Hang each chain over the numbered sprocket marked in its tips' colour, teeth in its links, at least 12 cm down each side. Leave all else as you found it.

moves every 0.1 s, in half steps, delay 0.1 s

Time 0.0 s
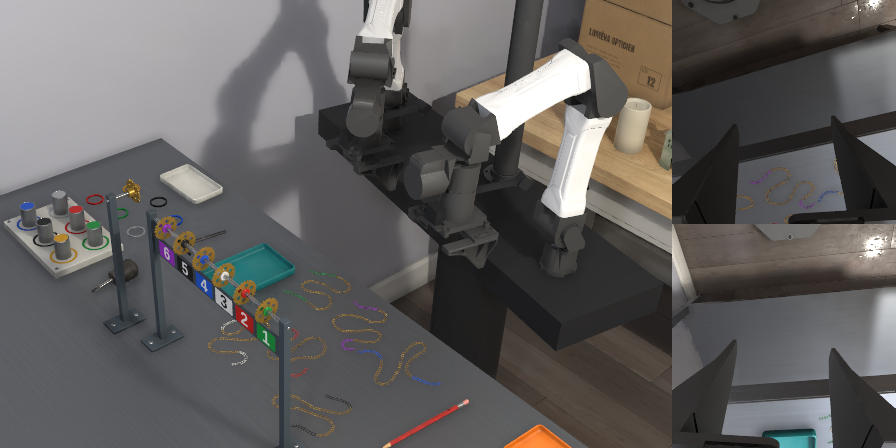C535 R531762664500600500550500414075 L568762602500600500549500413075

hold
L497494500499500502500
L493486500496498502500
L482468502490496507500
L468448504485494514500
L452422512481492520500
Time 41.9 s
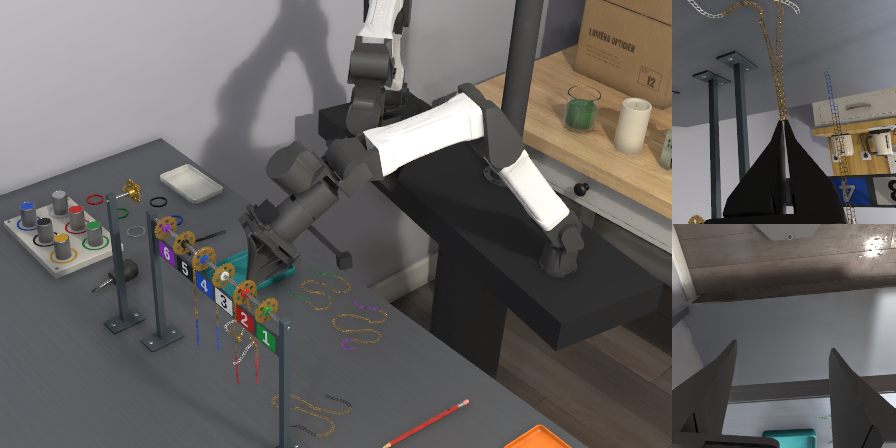C535 R531762664500600500550500414075 L476751563430563468540497408002

L539376456490478525500
L537378455490480525500
L535382454490482525500
L536384452488482524500
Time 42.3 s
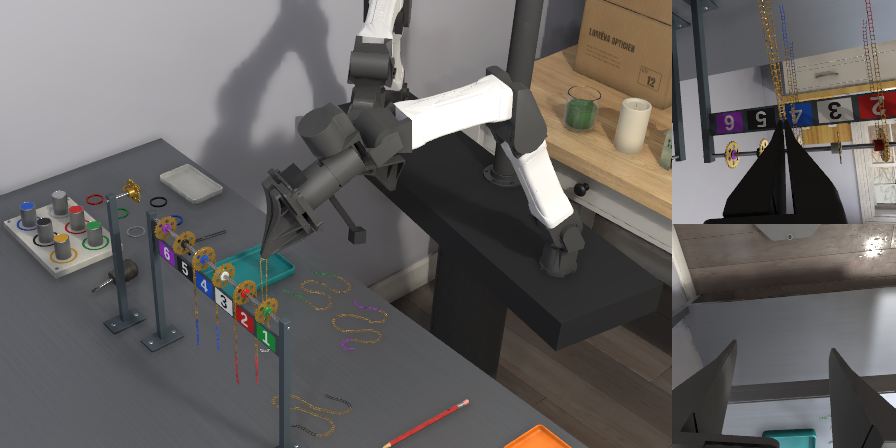C535 R531762664500600500550500414075 L482732556427551455551498414002

L535390454488484524500
L533400460491486520500
L530416468493488517500
L525432476492490514500
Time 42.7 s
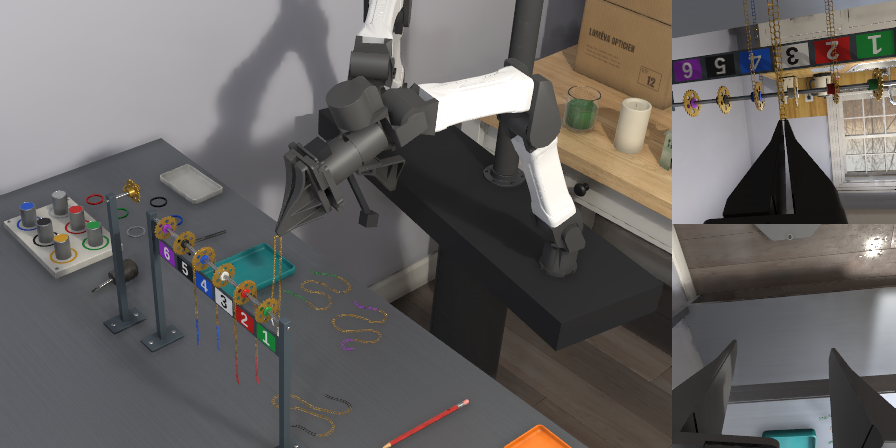C535 R531762664500600500550500414075 L488716548426540446558500419002

L519454484
L511468491497496508500
L506478495
hold
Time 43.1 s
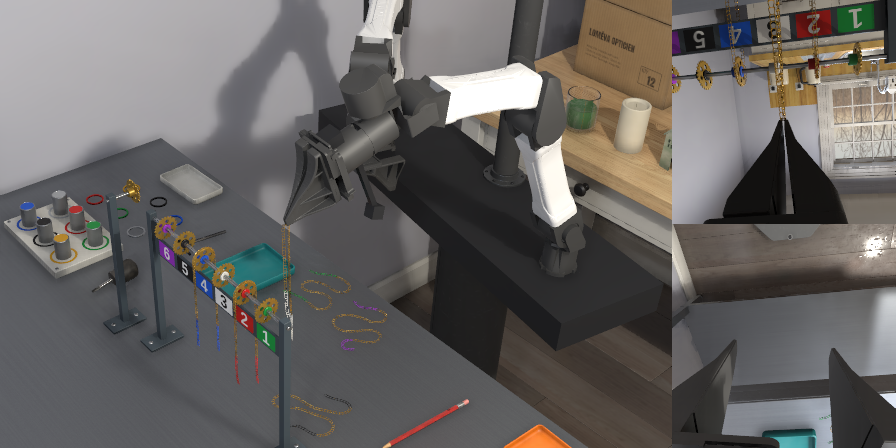C535 R531762664500600500550500414075 L490711546426536443561500421002

L504482498
hold
hold
hold
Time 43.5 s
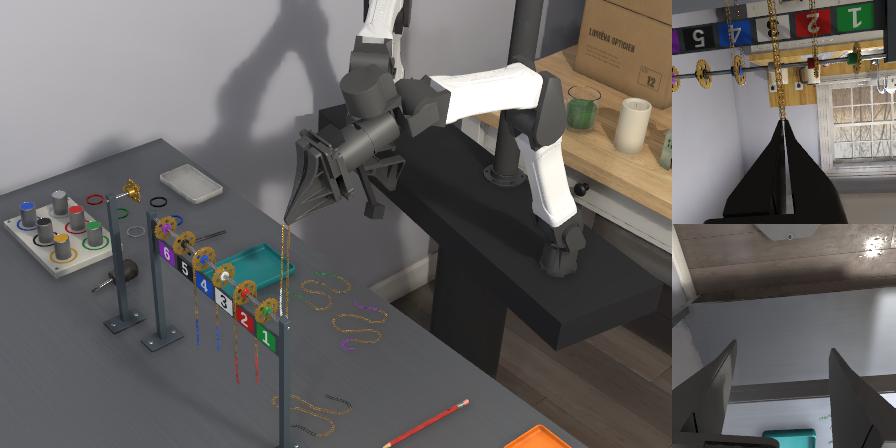C535 R531762664500600500550500414075 L490711546426536443561500421002

hold
hold
hold
hold
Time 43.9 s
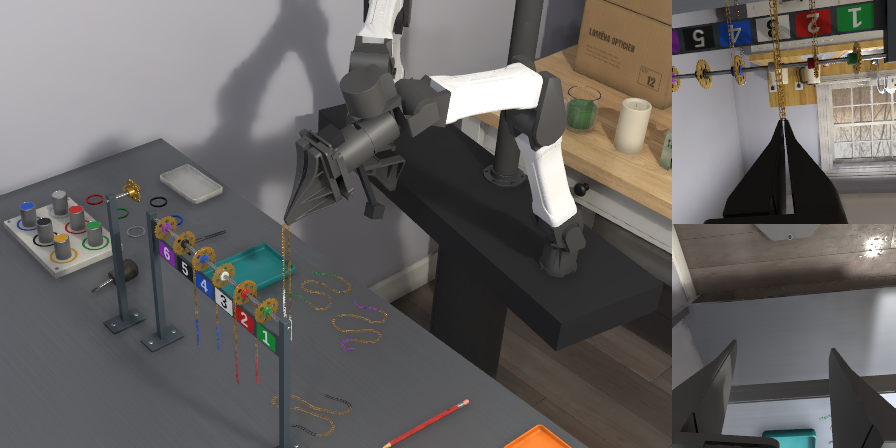C535 R531762664500600500550500414075 L490710546426536443561500421002

hold
hold
hold
hold
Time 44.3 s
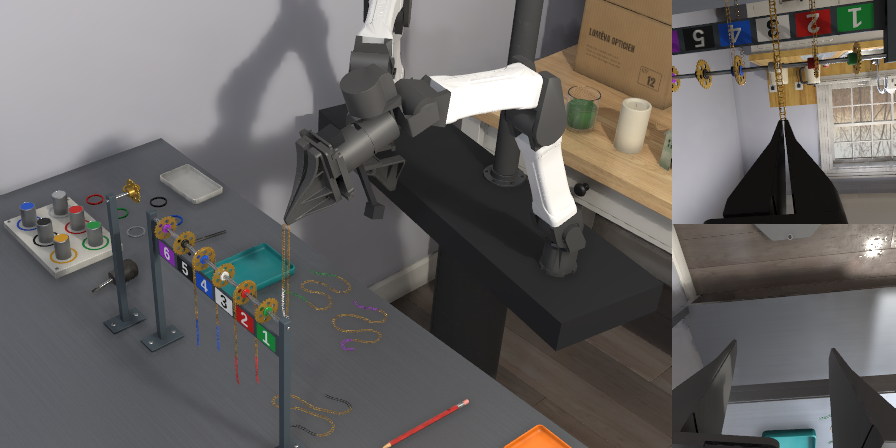C535 R531762664500600500550500414075 L490710546426536443561500421002

hold
hold
L502482497
L499482494497498505500
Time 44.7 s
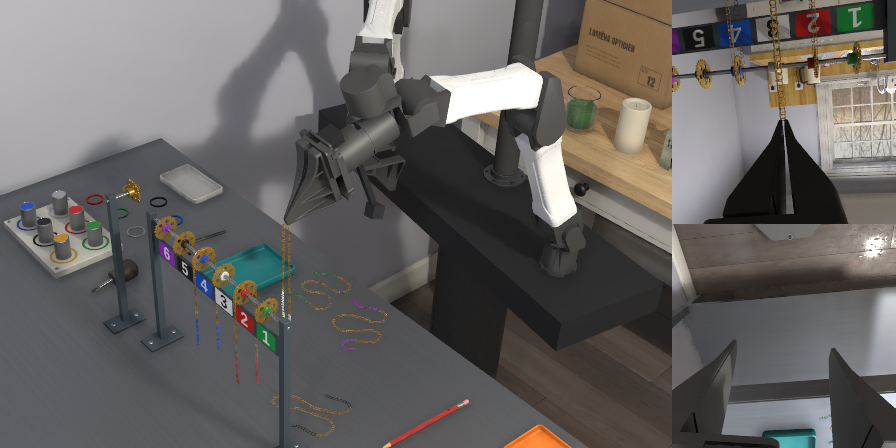C535 R531762664500600500550500414075 L490710546426536443561500421002

L493482490494500508500
L481474479488500516500
L465462473483502524500
L457444467475502531500
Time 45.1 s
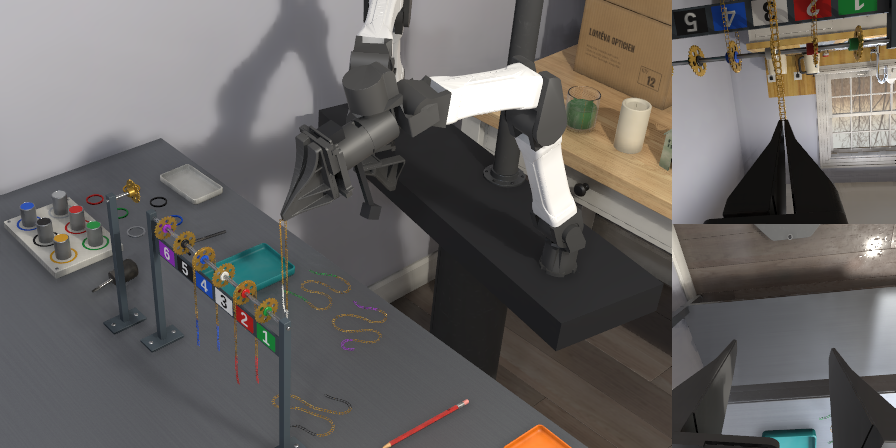C535 R531762664500600500550500414075 L488707544424529442561501421002

L456428466471502538500
L462418468468500541500
L470412474468500541500
L476412478468500541500
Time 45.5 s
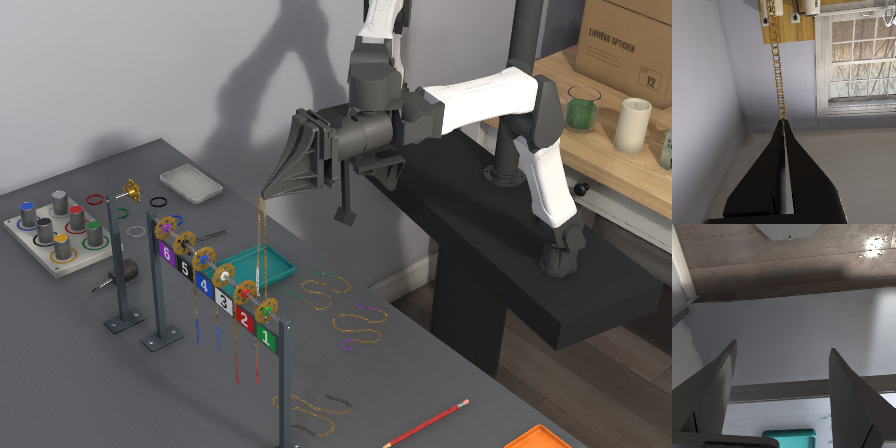C535 R531762664500600500550500414075 L481694539420502440560501420002

L481414482470500542500
L480426481473500537500
L475442477476500530500
L465464470482500522500
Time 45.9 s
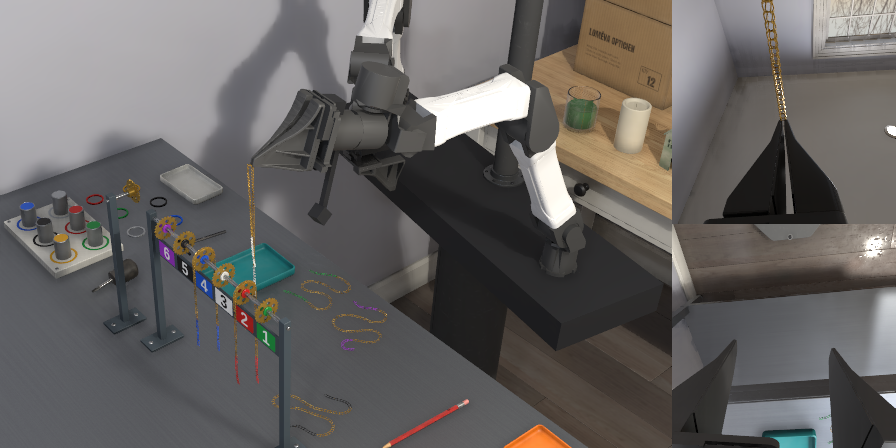C535 R531762664500600500550500414075 L478679536423473442560501420002

L459482464487500518500
L459492464488500516500
L464500467490500515500
L473514473495500507500
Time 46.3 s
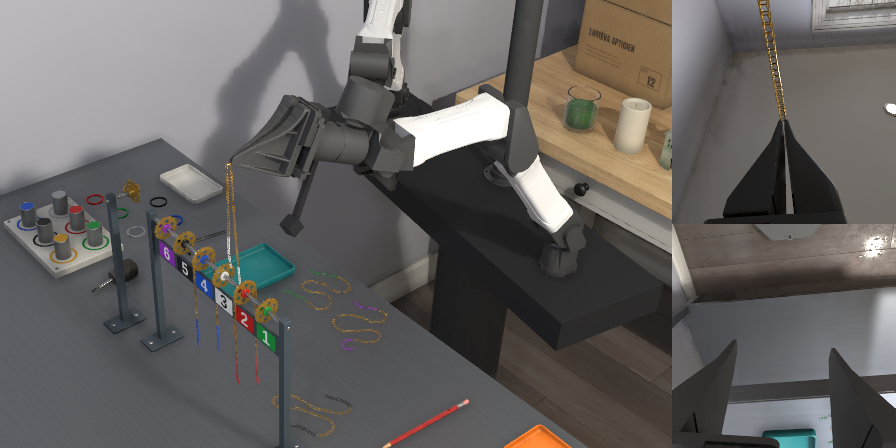C535 R531762664500600500550500414075 L471677530427461444560502420002

L481530479502500497500
L493544490510500485500
L501558498519500477500
L509576509524500470500
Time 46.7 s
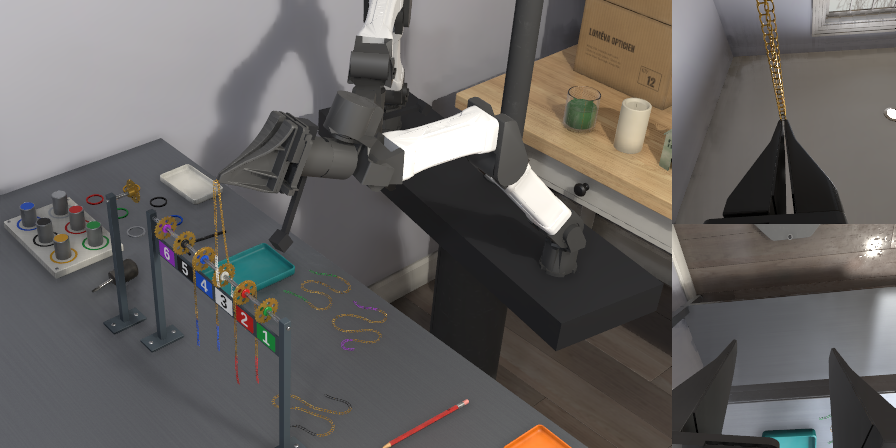C535 R531762664500600500550500414075 L468682528425465444560502420002

L516582516525498469500
L523580523523498467500
L526568529521500471500
L528562532521500473500
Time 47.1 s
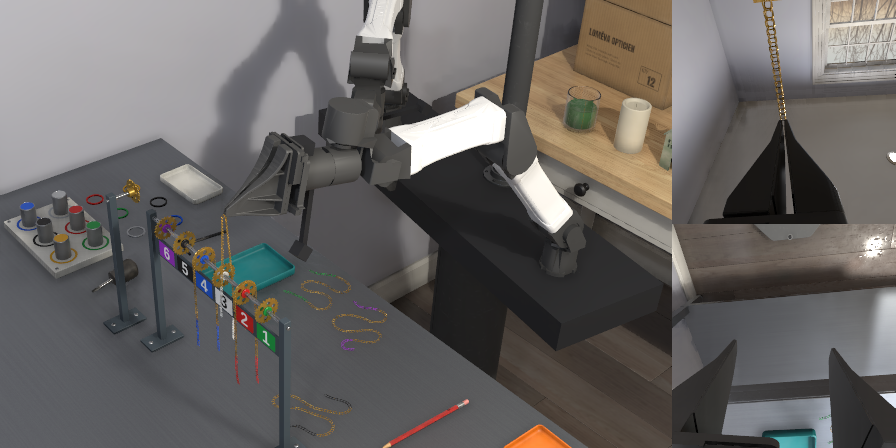C535 R531762664500600500550500414075 L470697530421488440561501420002

L530556534518500478500
L522548531513500482500
L513540526508500489500
L503528520
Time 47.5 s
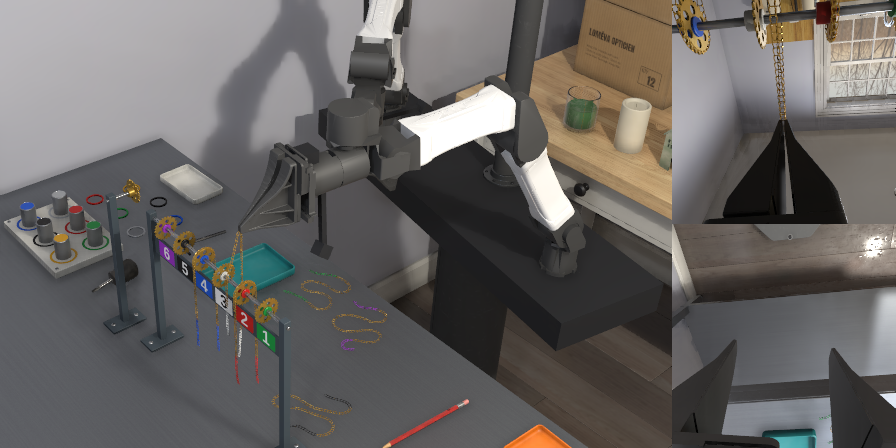C535 R531762664500600500550500414075 L474706535420503440561501420002

L500522514
L497510510
L498502506
hold
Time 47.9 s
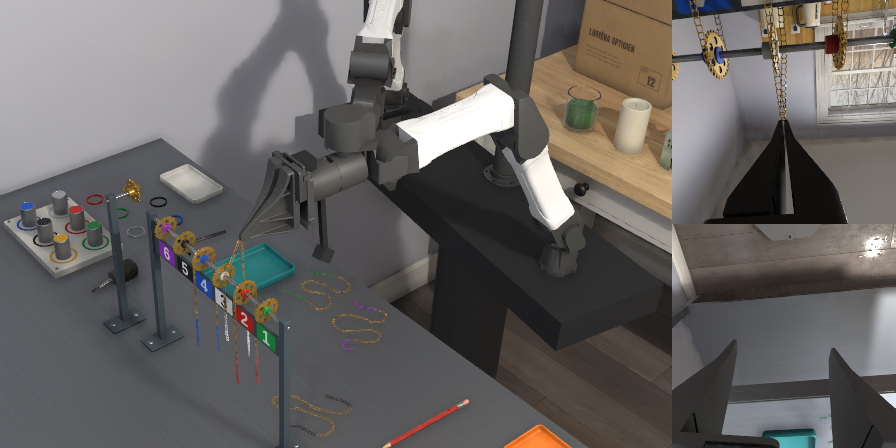C535 R531762664500600500550500414075 L474711537421507440561501420002

hold
hold
hold
hold
